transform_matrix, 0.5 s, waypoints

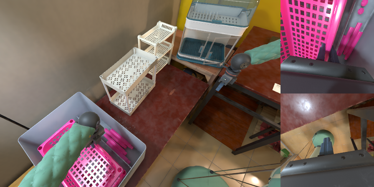R 546 -307 212, -4 23 -97, 20 -95 -24, 0. L 638 516 190, -9 24 -97, 34 -90 -25, 14. Base. Camera 350 377 904, 51 -27 -82, -51 -86 -3
right matrix: 0.979 0.200 -0.043 0.546 0.205 -0.950 0.234 -0.307 0.006 -0.238 -0.971 0.212; gripper: 0.000
left matrix: 0.934 0.344 -0.094 0.638 0.356 -0.904 0.237 0.516 -0.003 -0.254 -0.967 0.190; gripper: 0.014
base: 0.000 0.000 0.000

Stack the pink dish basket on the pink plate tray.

right matrix: 0.981 0.191 -0.048 0.546 0.196 -0.951 0.240 -0.307 0.001 -0.245 -0.970 0.212
left matrix: 0.934 0.344 -0.094 0.636 0.357 -0.902 0.242 0.517 -0.001 -0.260 -0.966 0.122; gripper: 0.000
